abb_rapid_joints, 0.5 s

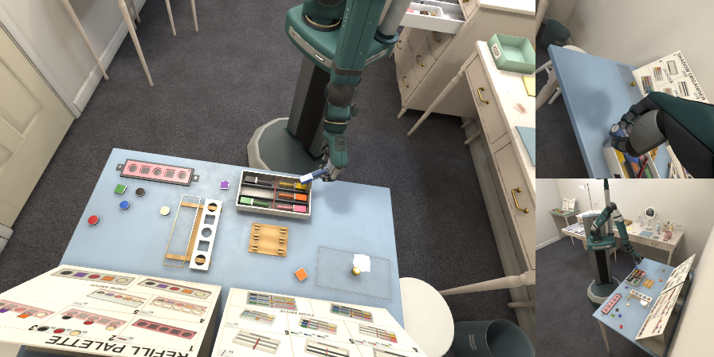R joints -53 35 128 -21 -20, 351 387 886, 20 -8 -98, 36 93 0, 16, tips 15 31 124, 20 61 125, 4 62 125. Torso joints 679. Base. Camera 790 572 1599, -35 -33 -88, -79 61 9
MoveAbsJ [-52.8,34.7,127.7,-21.3,-20.3], vmax, fine, tool0;
g_MoveTo 15.8;
Set_thumb [15.1,30.6,124.3];
Set_index [20.5,60.8,125.5];
Set_middle [3.9,62.1,124.9];
Set_torso [678.5];
Set_base [0.0,0.0,0.0];

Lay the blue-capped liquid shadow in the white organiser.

MoveAbsJ [-39.5,38.0,117.6,-13.3,-15.7], vmax, fine, tool0;
g_MoveTo 1.3;
Set_thumb [15.4,40.8,121.6];
Set_index [20.2,54.0,123.5];
Set_middle [4.2,58.4,123.4];
